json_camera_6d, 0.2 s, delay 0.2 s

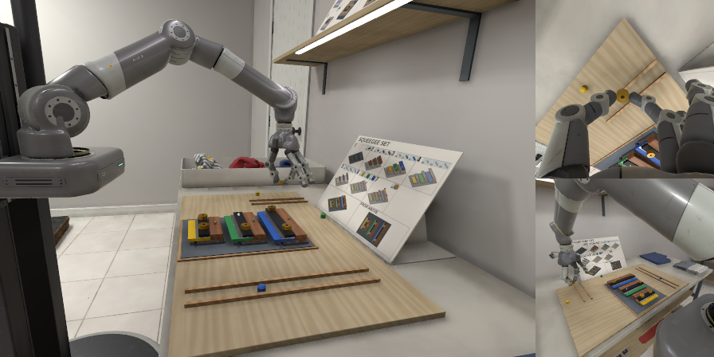R 55 -2 1084, -2 97 23, 84 14 -53, 20, tips 0 -26 176, 30 105 171, 0 17 178, -30 106 170. Base. Camera 341, 4 -97 -23
{"arm": {"position": [0.055, -0.002, 1.084], "rotation": [0.546, -0.178, 0.819, 0.837, 0.142, -0.528], "gripper": 0.020, "thumb": [0.000, -0.026, 0.176], "index": [0.030, 0.105, 0.171], "middle": [0.000, 0.017, 0.178], "ring": [-0.030, 0.106, 0.170]}, "base": [0.000, 0.000, 0.000]}

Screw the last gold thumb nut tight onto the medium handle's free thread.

{"arm": {"position": [0.030, 0.009, 1.034], "rotation": [-0.124, -0.235, 0.964, 0.992, -0.009, 0.125], "gripper": 0.005, "thumb": [0.000, -0.023, 0.175], "index": [0.030, 0.105, 0.171], "middle": [0.000, 0.012, 0.176], "ring": [-0.030, 0.106, 0.170]}, "base": [0.000, 0.000, 0.000]}
